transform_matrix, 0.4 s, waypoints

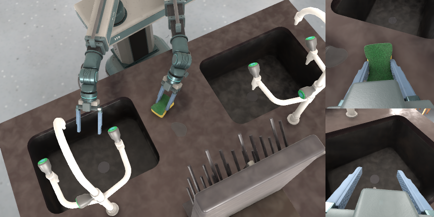R 502 -550 57, 56 -47 -68, -64 -76 0, 80. L 564 -212 25, 17 -55 -82, -95 -30 0, 45. Camera 1184 -537 1438, -38 20 -90, 54 84 -5
right matrix: 0.522 -0.645 0.558 0.502 -0.440 -0.764 -0.472 -0.550 0.731 0.001 -0.683 0.057; gripper: 0.080
left matrix: 0.245 -0.954 0.171 0.564 -0.779 -0.299 -0.551 -0.212 0.576 0.002 -0.817 0.025; gripper: 0.045

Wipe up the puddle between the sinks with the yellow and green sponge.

right matrix: 0.523 -0.645 0.557 0.502 -0.441 -0.764 -0.471 -0.550 0.730 0.001 -0.684 0.057
left matrix: 0.237 -0.949 0.207 0.572 -0.712 -0.314 -0.628 -0.216 0.661 0.001 -0.750 0.040; gripper: 0.044
